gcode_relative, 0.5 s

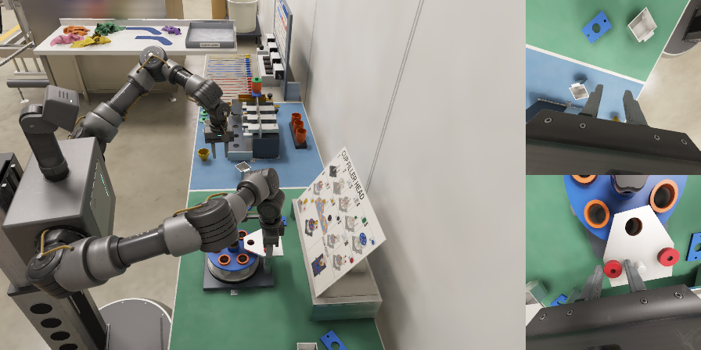R 618 -143 940, 0 0 -100, 17 98 0, 38. L 533 300 1018, 0 0 -100, -100 9 0, 37. Base. Camera 389 -852 1869, 21 74 -64, 97 -25 3

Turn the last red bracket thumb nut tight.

T1 G91 G1 X-0.4 Y0.2 Z-2.0 A0.0 B0.0 C60.2 S38.1
